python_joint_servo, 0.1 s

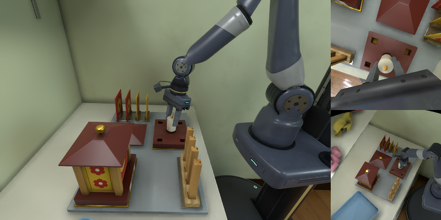R joints 20 29 106 11 38 -55, 438 -108 96, 16 7 -99, 45 -90 0, 36. Torso joints 469. Base. Camera 563 449 477, -15 -85 -50, -99 15 4
arm.servo_j([0.348, 0.507, 1.858, 0.200, 0.663, -0.961])
arm.gripper.move(0.036)
torso.move(0.469)
base.move(0.000, 0.000, 0.000)

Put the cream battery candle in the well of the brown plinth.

arm.servo_j([0.348, 0.515, 1.856, 0.202, 0.657, -0.962])
arm.gripper.move(0.000)
